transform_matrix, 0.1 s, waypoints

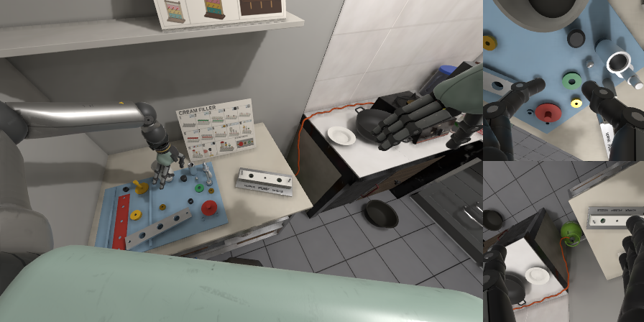R 409 -347 1359, 0 0 -100, 0 100 0, 126, tips 0 -75 145, 23 74 147, 0 74 147, -23 74 147. L 515 353 978, -2 -3 -100, 89 -45 0, 40, tips 0 30 145, 23 -103 129, 0 -28 146, -23 -102 129. Base. Camera 128 6 1609, 60 6 -80, 10 -99 0
right matrix: -1.000 0.002 -0.002 0.409 0.002 1.000 0.004 -0.347 0.002 0.004 -1.000 1.359; gripper: 0.126; thumb: 0.000 -0.075 0.145; index: 0.023 0.074 0.147; middle: 0.000 0.074 0.147; ring: -0.023 0.074 0.147
left matrix: 0.452 0.892 -0.018 0.515 0.892 -0.452 -0.028 0.353 -0.033 -0.004 -0.999 0.978; gripper: 0.040; thumb: 0.000 0.030 0.145; index: 0.023 -0.103 0.129; middle: 0.000 -0.028 0.146; ring: -0.023 -0.102 0.129
base: 0.000 0.000 0.000

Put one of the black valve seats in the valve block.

right matrix: -1.000 0.001 -0.001 0.408 0.001 1.000 0.000 -0.341 0.001 0.000 -1.000 1.361
left matrix: 0.446 0.895 -0.015 0.515 0.894 -0.447 -0.031 0.357 -0.035 0.000 -0.999 0.976; gripper: 0.041; index: 0.023 -0.102 0.129; middle: 0.000 -0.028 0.147; ring: -0.023 -0.103 0.130
